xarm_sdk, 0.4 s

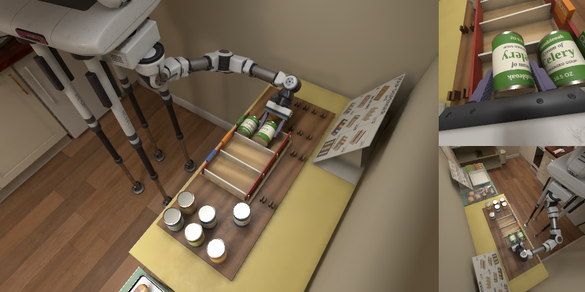R 736 48 93, -15 -80 -58, -98 18 0, 65. Base. Camera 905 -682 1093, -28 48 -83, 91 42 -6
arm.set_servo_cartesian([735.6, 47.8, 93.0, 179.9, -54.5, -100.6])
arm.set_gripper_position(502)
base.move(0.0, 0.0, 0.0)

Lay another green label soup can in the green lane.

arm.set_servo_cartesian([735.7, 48.3, 75.4, 180.0, -54.5, -100.6])
arm.set_gripper_position(425)
